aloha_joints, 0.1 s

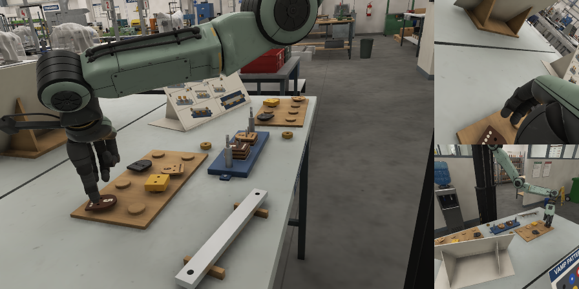R joints -20 32 52 -37 -88 96, 682 83 61, -1 0 -100, 27 -96 0, 63, tips 19 15 149, 31 97 150, 9 98 150, -13 48 79. Torso joints 830. Base. Camera 370 649 368, 10 -92 -38, -99 -7 -7
[-0.343, 0.567, 0.904, -0.644, -1.538, 1.684, 0.55, 0.019, 0.015, 0.149, 0.031, 0.097, 0.150, 0.009, 0.098, 0.150, -0.013, 0.048, 0.079, 0.830, 0.000, 0.000, 0.000]

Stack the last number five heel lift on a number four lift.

[-0.342, 0.559, 0.918, -0.645, -1.534, 1.676, 0.55, 0.019, 0.015, 0.149, 0.031, 0.097, 0.150, 0.009, 0.098, 0.150, -0.013, 0.048, 0.079, 0.830, 0.000, 0.000, 0.000]
